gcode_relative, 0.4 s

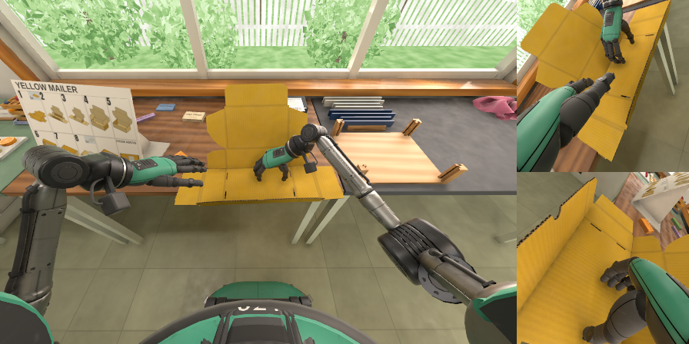R 494 -52 797, 1 0 -100, 4 100 0, 72, tips 15 3 125, 21 90 125, 4 90 125, -12 92 122, -28 93 108. L 359 209 917, -1 -1 -100, -79 62 0, 34, tips 68 -94 80, 26 -138 103, 4 -148 106, -18 -143 99, -40 -123 85. Base. Head 0 45. Camera 126 -1 1300, 62 0 -79, -1 -100 0

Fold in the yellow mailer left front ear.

T1 G91 G1 X0.0 Y0.0 Z0.0 A0.0 B0.0 C0.0 S77.1
T2 G91 G1 X0.0 Y0.0 Z0.0 A0.0 B0.0 C0.0 S96.0
T2 M100 (thumb) -56.9 77.4 27.3
T2 M100 (index) -2.8 21.6 11.4
T2 M100 (middle) 0.1 31.3 12.0
T2 M100 (ring) 3.8 27.0 16.5
T2 M100 (little) 10.2 14.6 13.3
